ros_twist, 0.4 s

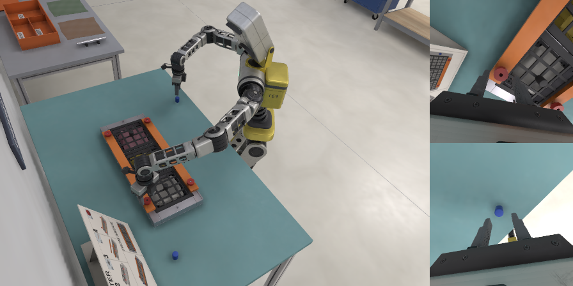R 433 -116 77, 0 0 -100, -1 -100 0, 44. L 426 629 97, 0 0 -100, -49 -87 0, 50. Base. Camera 178 1372 1267, 0 -69 -73, -99 -10 9

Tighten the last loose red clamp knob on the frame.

right_twist: {linear: {x: 0.000, y: 0.000, z: 0.000}, angular: {x: 0.00, y: 0.00, z: 0.00}}
right_gripper: {position: 0.044}
left_twist: {linear: {x: -0.001, y: 0.001, z: -0.022}, angular: {x: 0.00, y: 0.00, z: 0.67}}
left_gripper: {position: 0.050}
cmd_vel: {linear: {x: 0.000, y: 0.000}, angular: {z: 0.000}}
